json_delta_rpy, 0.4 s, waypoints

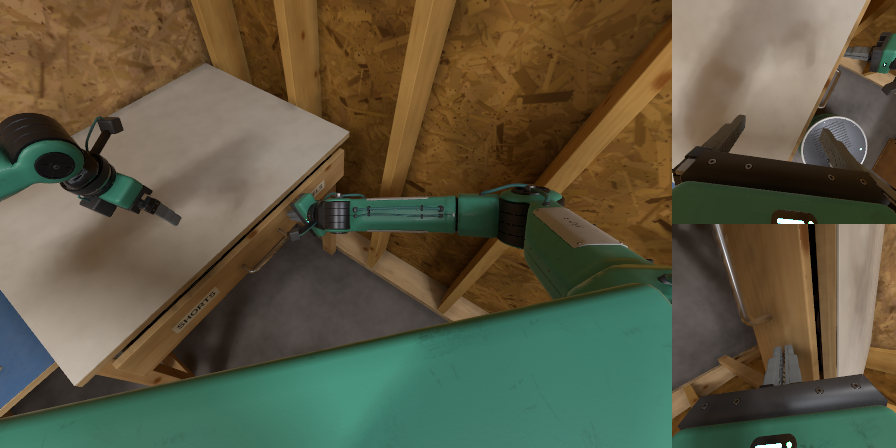R 632 6 72, 57 51 -64, 47 43 77, 4. L 539 276 292, 21 -14 -97, -54 -84 0, 110. Base. Head -11 56. Camera 120 -15 767, 55 -11 -83, -20 -98 0

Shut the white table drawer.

{"right": {"position": {"x": 15.2, "y": 13.7, "z": -6.8}, "rotation": {"roll": -0.4, "pitch": 0.6, "yaw": 0.1}, "grip": 0.06}, "left": {"position": {"x": 1.6, "y": 0.9, "z": -1.3}, "rotation": {"roll": 0.6, "pitch": -0.2, "yaw": -0.5}}, "head": {"pan": 0.1, "tilt": 0.0}}
